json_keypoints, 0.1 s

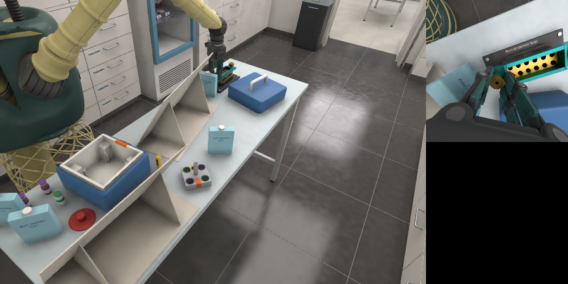R 819 -221 912, 0 0 -100, 99 -14 0, 25. Base. Camera 183 -1340 1589, 37 65 -67, 88 -47 4
{"arm": {"points": [818.2, -220.2, 1031.6, 796.4, -217.5, 911.5, 841.0, -223.6, 911.7]}, "base": [0.0, 0.0, 0.000]}

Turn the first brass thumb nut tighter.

{"arm": {"points": [819.5, -217.9, 1032.3, 810.1, -215.6, 912.2, 829.4, -221.0, 912.3]}, "base": [0.1, 0.0, 0.000]}
